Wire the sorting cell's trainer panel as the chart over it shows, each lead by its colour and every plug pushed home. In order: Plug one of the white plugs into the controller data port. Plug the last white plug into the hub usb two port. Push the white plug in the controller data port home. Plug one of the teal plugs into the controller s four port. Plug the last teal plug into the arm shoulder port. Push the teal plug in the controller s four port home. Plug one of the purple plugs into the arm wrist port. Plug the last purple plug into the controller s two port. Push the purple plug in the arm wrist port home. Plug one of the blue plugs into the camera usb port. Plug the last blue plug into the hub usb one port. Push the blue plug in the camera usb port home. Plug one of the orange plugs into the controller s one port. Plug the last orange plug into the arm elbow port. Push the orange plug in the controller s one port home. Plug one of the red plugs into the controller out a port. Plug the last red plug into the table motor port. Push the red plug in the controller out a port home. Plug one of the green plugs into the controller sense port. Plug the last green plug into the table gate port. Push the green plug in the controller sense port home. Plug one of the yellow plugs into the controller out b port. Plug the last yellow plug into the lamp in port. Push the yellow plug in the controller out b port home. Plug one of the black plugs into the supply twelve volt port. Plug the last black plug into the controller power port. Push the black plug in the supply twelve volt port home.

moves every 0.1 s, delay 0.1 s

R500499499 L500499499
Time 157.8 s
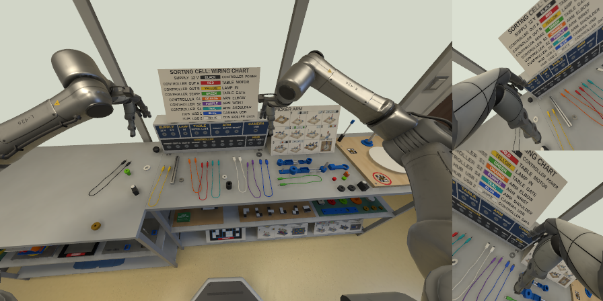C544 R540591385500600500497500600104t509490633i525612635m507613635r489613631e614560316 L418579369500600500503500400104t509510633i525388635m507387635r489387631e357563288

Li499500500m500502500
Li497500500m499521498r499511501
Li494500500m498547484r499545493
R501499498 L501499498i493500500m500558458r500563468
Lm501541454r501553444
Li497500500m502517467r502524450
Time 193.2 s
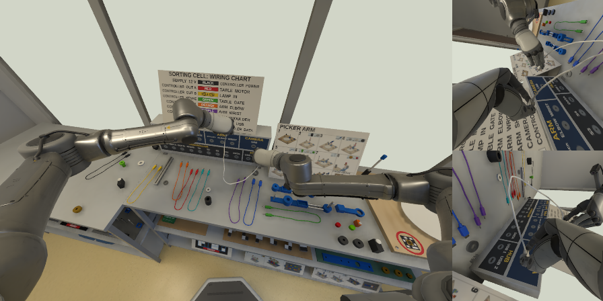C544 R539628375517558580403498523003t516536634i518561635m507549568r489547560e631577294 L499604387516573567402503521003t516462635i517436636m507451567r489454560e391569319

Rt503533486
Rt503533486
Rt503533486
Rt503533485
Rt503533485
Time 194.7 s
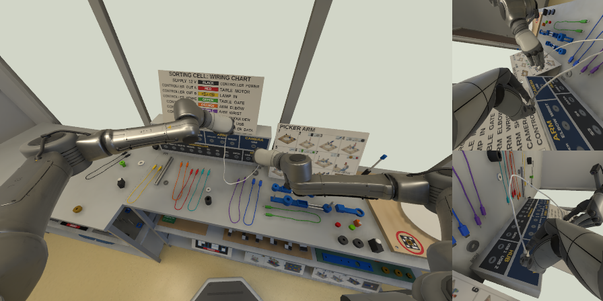C544 R539629375517558580403498523003t516536634i518561635m507549568r489547560e631577293 L499604387516573566402503521003t516462635i517436636m507451567r489454560e390569318

Rt503533485
Rt503533486
Rt503532486
Rt503532485
Rt503533485
Rt503533486
R499504499t502532486 L499504499
R499511499t502532486 L500511499
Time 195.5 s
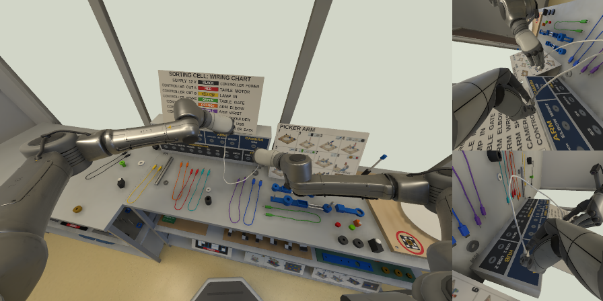C544 R539629375517558580403498523003t516536634i518561635m507549568r489547560e631577293 L499604387516573566402503521003t516462635i517436636m507451567r489454560e390569318

R499523500t502532486 L500523500
R499536502t502532486 L500535501
R499543503t502533486 L500542501
R499543505t502533486 L501540500
R501536509t502532486e487527496 L500530499
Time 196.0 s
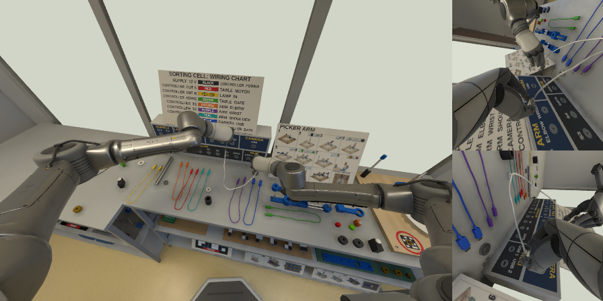C544 R539643376517558580403498523003t516536634i518561635m507549568r489547560e628589291 L499618388516573566402503521003t516462635i517436636m507451567r489454560e392578317

R502528514t502533485e488520500 L500518499
R503520516t502533486 L499508499
R503515517t502533486
R503510515t502533486
R501507510t502533485
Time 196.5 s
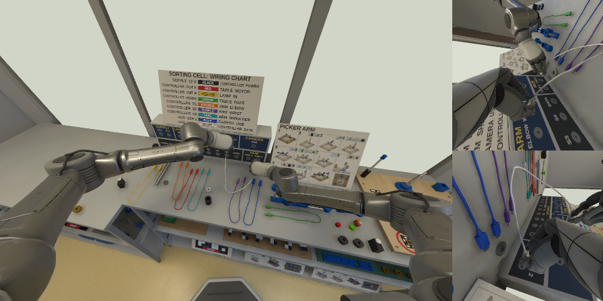C544 R540657383517558580403498523003t516536634i518561635m507549568r489547560e622599290 L499627388516573566402503521003t516462635i517436636m507451567r489454560e393584315

R501503505t502533485
Rt502533485
Rt502533486
R499498499t502532486
Rt502532486 L500499499
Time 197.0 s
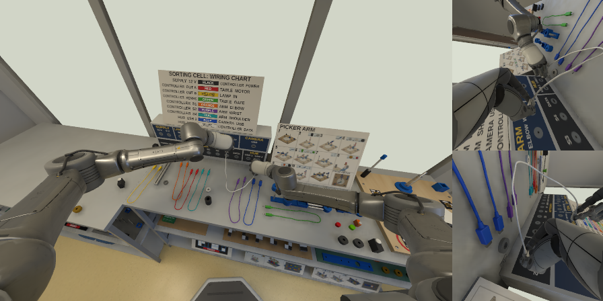C544 R541660386517558580403498523003t516536634i518561635m507549568r489547560e620601291 L499627388516573566402503521003t516462635i517436636m507451567r489454560e393584315

Rt502533486
Rt502533486
Rt502533485 L500499499
Rt502533485
Rt502533485
Rt502532486
Rt502532486
Rt502533486
Rt502533486
R499499500500499499500t502533485
R500500504499499496500t502532485
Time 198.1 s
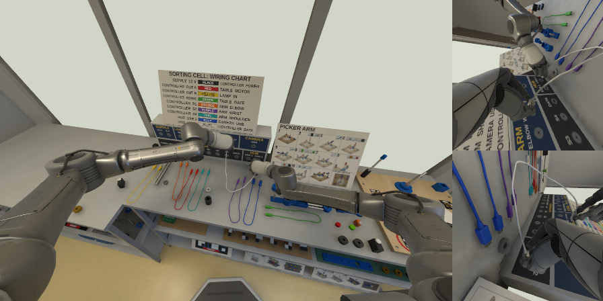C544 R540660387517558580402498522003t516536634i518561635m507549568r489547560e620601291 L499627389516573566402503521003t516462635i517436636m507451567r489454560e393584315

R502499508498499494500t502532485
R502499508t502532486
R502499506499500498500t502532486
R502499505t502532486
R502497506t502532486
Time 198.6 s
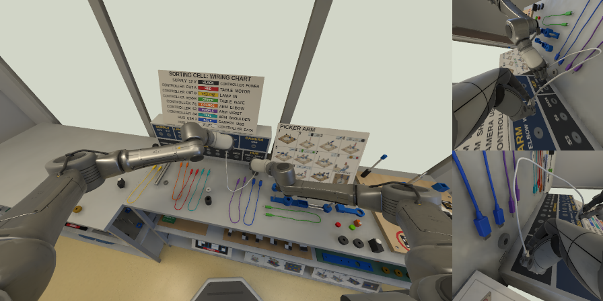C544 R541660390520559579402504521003t516536634i518561635m507549568r489547560e619596296 L499627389516573566402503521003t516462635i517436636m507451567r489454560e394584315

R503497508500500500500t502532486
R503497509t502532486
Rt502532486
Rt502532486
Rt502532486 L500499499
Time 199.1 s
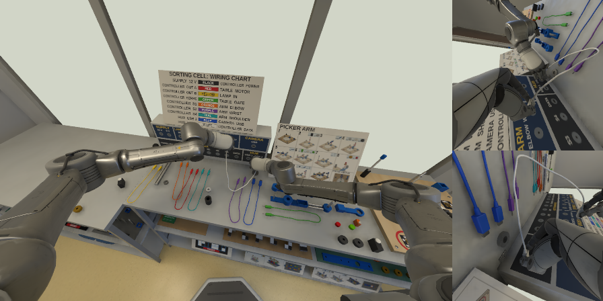C544 R542660391519559578402504521003t516536634i518561635m507549568r489547560e619595297 L499627389516573566402503521003t516462635i517436636m507451567r489454560e394584316

Rt502532486
Rt502532486
Rt502532486
Rt502532486
R503498506500497500500t502532486
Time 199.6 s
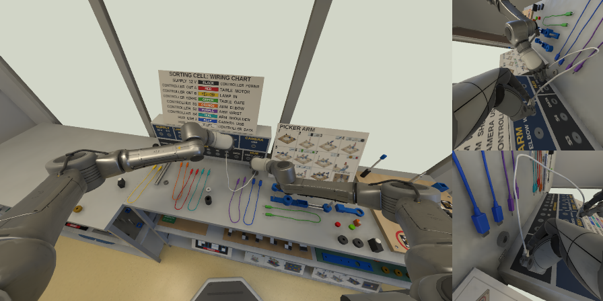C544 R542660391519559578402504521003t516536634i518561635m507549568r489547560e619595297 L500627389516573566402503521003t516462635i517436636m507451567r489454560e394584316

R504497506500492500500t502532486
R504497507501490500500t502532486
R503499506500492500500t502532486
R503498506500495500500t502532486
R503497506501496500500t502532486
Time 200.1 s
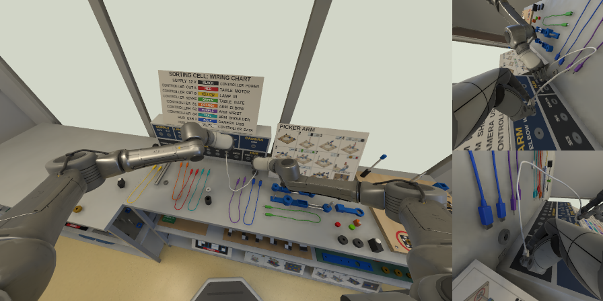C544 R542660392510560580400504509003t516536633i518562635m507549568r489547560e620594296 L499627389516573566402503521003t516462635i517436636m507451567r489454560e393584316

R502497506501496500500t502531487i506467483
R502498507501496500500t502531487
R501498508t502531487
R501497509501502499500t503531487
R500497508501505499500t503531487
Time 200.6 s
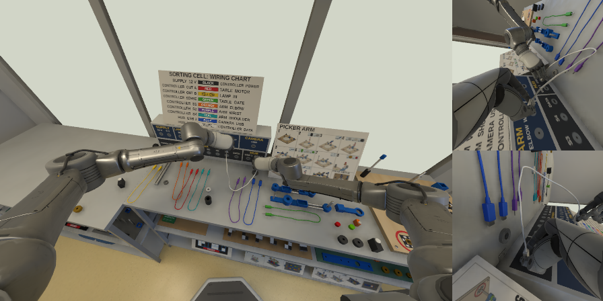C544 R543660393505560580400504504002t516537633i518562636m507549568r489547560e621595296 L499627389516573566402503521003t516462635i517436636m507451567r489454560e393584316

R498498505501507499500t503529488i506468484
R498498504501506500500t501515495i502484494
R499498504t500501500i501500500
Rt500500499i500501500
Rt500500499i500501500
